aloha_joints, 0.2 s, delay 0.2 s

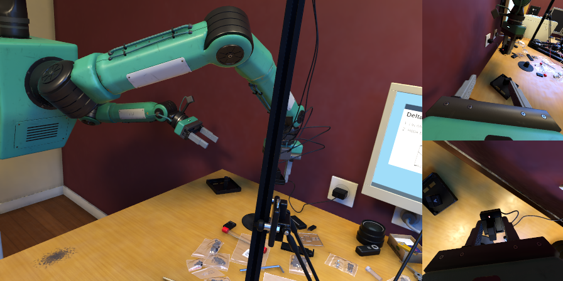R joints -44 126 7 84 -53 55 -43, 563 -591 86, -1 1 -100, 67 -75 -1, 43. L joints 58 0 -73 87 -127 35 4, 556 -312 128, 23 -90 -37, -97 -25 0, 74. Torso joints 511. Camera -332 -1020 509, 74 59 -31, 64 -76 9
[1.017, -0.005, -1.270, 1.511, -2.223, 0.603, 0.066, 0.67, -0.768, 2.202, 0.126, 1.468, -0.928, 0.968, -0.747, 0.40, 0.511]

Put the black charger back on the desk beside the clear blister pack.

[1.034, 0.022, -1.266, 1.562, -2.223, 0.666, 0.094, 0.67, -0.771, 2.100, 0.155, 1.375, -0.987, 1.039, -1.135, 0.31, 0.511]
